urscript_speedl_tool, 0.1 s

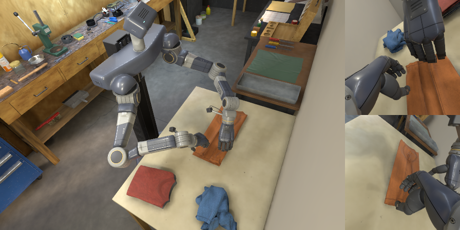R 38 987 628, 0 100 0, 71 0 70, 35, tips 15 22 124, 21 72 125, 4 72 125, -13 72 122, -28 74 109. L 170 976 626, -1 100 0, 26 0 97, 35, tips 15 -22 124, 21 -72 126, 4 -72 125, -12 -72 121, -27 -75 110. Base. Camera 1859, -8 75 66, 99 10 0

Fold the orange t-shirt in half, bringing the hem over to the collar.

speedl(in_tool([-0.003, 0.002, 0.028, -0.01, 0.00, -0.30]), a=5) # right
rq_move(162) # right
set_thumb([0.000, 0.000, 0.000]) # right
set_index([0.000, 0.000, 0.000]) # right
set_middle([0.000, 0.000, 0.000]) # right
set_ring([0.000, 0.000, 0.000]) # right
set_little([0.000, 0.000, 0.000]) # right
speedl(in_tool([-0.003, -0.068, 0.034, 0.05, 0.01, 0.33]), a=5) # left
rq_move(162) # left
set_thumb([0.000, 0.000, 0.000]) # left
set_index([0.000, 0.000, 0.000]) # left
set_middle([0.000, 0.000, 0.000]) # left
set_ring([0.000, 0.000, 0.000]) # left
set_little([0.000, 0.000, 0.000]) # left
set_base([0.000, 0.000, 0.00])
